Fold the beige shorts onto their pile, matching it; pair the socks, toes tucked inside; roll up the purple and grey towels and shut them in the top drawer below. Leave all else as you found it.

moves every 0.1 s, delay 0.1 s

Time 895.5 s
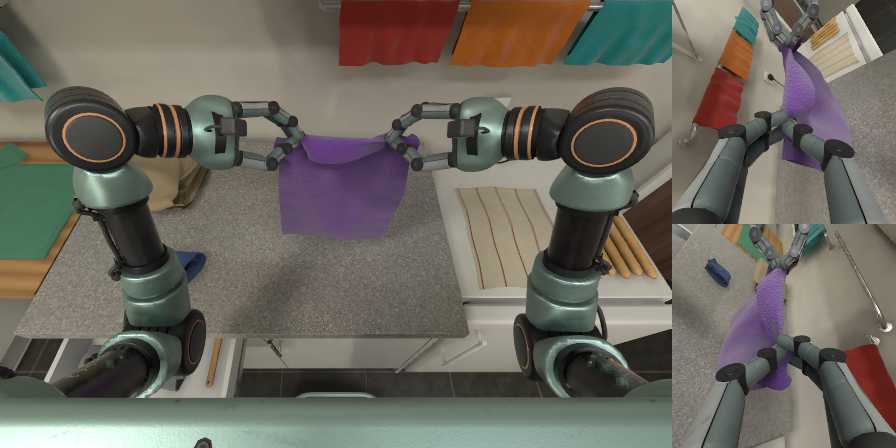C555 R526575346424545547500427568000t500495645i512500645m488510647e584617280 L485575346575545548500573432000t500507645i512497646m488494647e438619281 E500556

hold
hold
hold
hold
hold
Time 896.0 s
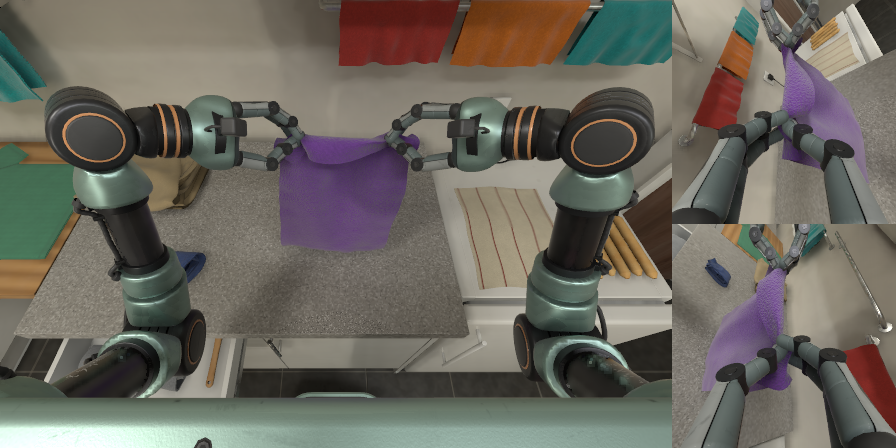C555 R526575346424545547500427568000t500495645i512500645m488510647e584617280 L485575346575545548500573432000t500507645i512497646m488494647e438619281 E500556

hold
hold
hold
hold
hold
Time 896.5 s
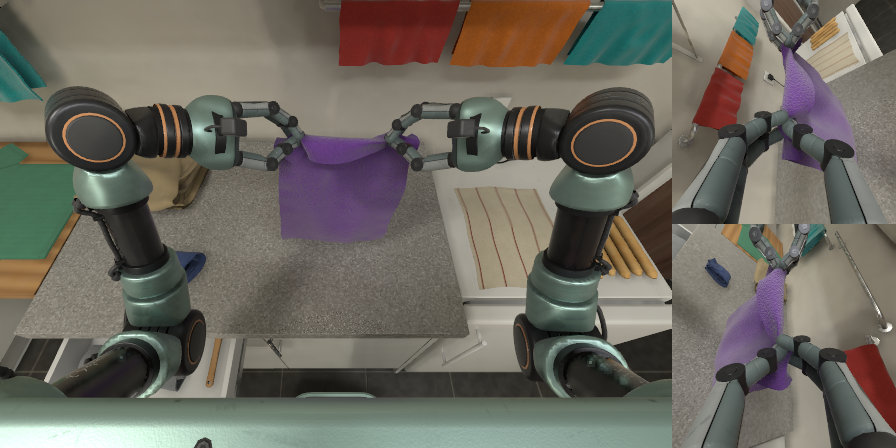C555 R526575346424545547500427568000t500495645i512500645m488510647e584617280 L485575346575545548500573432000t500507645i512497646m488494647e438619281 E500556

hold
hold
hold
hold
hold
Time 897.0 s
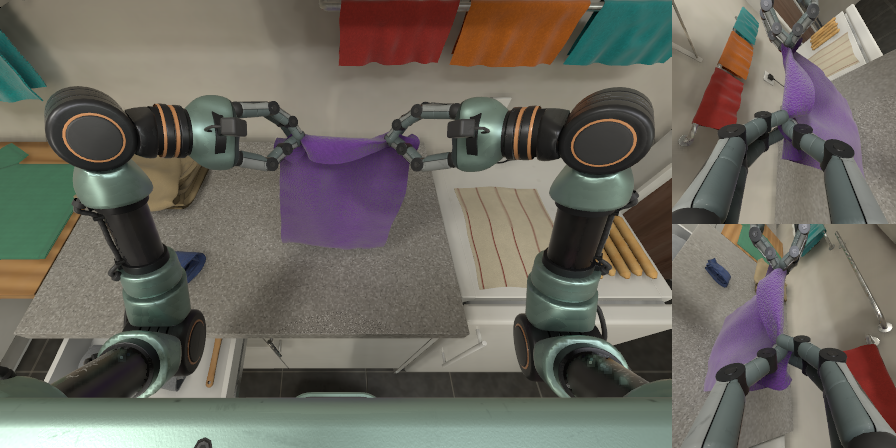C555 R526575346424545547500427568000t500495645i512500645m488510647e584617280 L485575346575545548500573432000t500507645i512497646m488494647e438619281 E500556

hold
hold
hold
hold
hold
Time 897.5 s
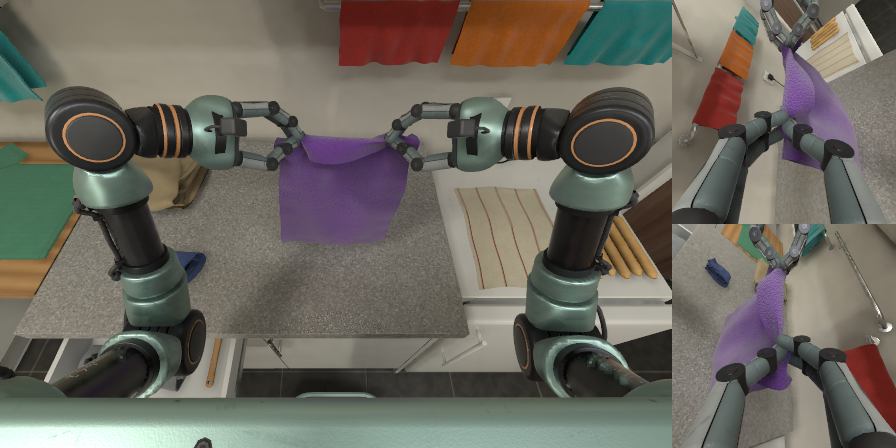C555 R526575346424545547500427568000t500495645i512500645m488510647e584617280 L485575346575545548500573432000t500507645i512497646m488494647e438619281 E500556

hold
hold
hold
hold
hold
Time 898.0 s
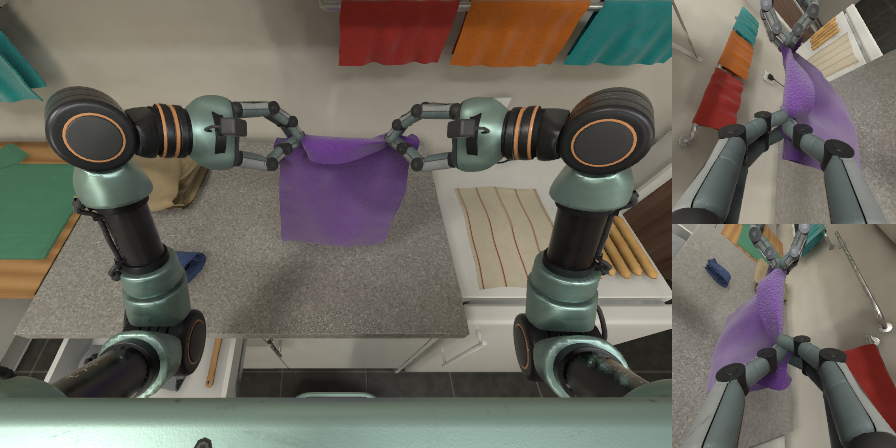C555 R526575346424545547500427568000t500495645i512500645m488510647e584617280 L485575346575545548500573432000t500507645i512497646m488494647e438619281 E500556

hold
hold
hold
hold
hold
